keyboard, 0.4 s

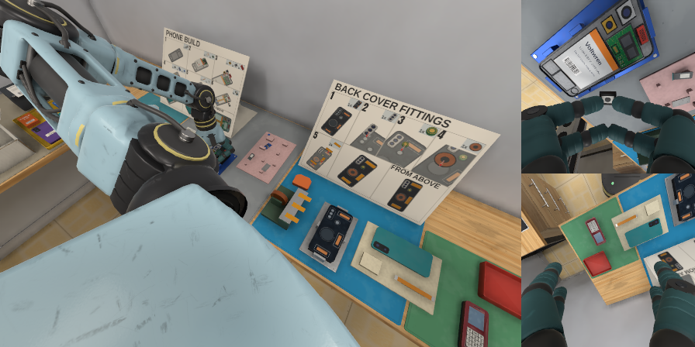R 505 293 48, 0 100 0, -53 0 85, 112, tips 19 -66 131, 19 66 131, -19 66 131, -19 -66 131. L -143 552 435, 10 97 -20, 91 0 42, 8, tips 19 12 109, 19 -12 109, -19 -7 108, -19 7 108. Base. Head 58 55. Camera 625, 0 82 57, 100 0 0

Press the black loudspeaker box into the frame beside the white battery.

L> a52 f13 s9 q22 x8 thumb 0 -1 -1 index 0 1 0 middle 0 1 0 ring 0 -1 0
